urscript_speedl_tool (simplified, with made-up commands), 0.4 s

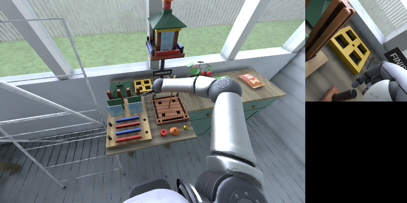R 6 572 517, 0 100 -1, -19 1 98, 19, tips 12 17 104, 12 62 105, 5 36 58, -9 34 52. Base. Head -15 51. Camera 1440, 0 78 63, 100 0 0

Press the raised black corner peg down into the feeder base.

speedl(in_tool([0.000, -0.003, -0.032, 0.00, 0.00, 0.00]), a=5)
rq_move(193)
set_thumb([0.000, 0.000, 0.000])
set_index([0.000, 0.000, 0.000])
set_middle([0.000, 0.000, 0.005])
set_ring([0.000, 0.000, 0.003])
set_base([0.000, 0.000, 0.000])
set_head([0.00, 0.00])
